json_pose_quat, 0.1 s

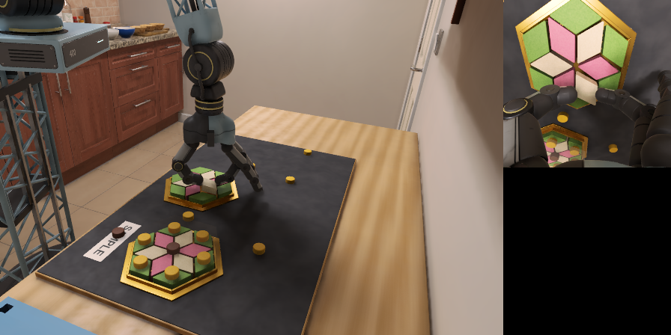R 548 -291 50, 0 0 -100, 99 13 0, 25, tips 0 -26 158, 30 111 167, 0 22 161, -30 110 168. Camera 610 -1037 478, 4 89 -46, 100 -2 5
{"arm": {"position": [0.548, -0.291, 0.050], "rotation": [0.002, 0.659, 0.753, -0.001], "gripper": 0.025, "thumb": [0.000, -0.026, 0.158], "index": [0.030, 0.111, 0.167], "middle": [0.000, 0.022, 0.161], "ring": [-0.030, 0.110, 0.168]}}

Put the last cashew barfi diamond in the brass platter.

{"arm": {"position": [0.548, -0.292, 0.042], "gripper": 0.010, "thumb": [0.000, -0.024, 0.157], "middle": [0.000, 0.019, 0.159], "ring": [-0.030, 0.111, 0.167]}}
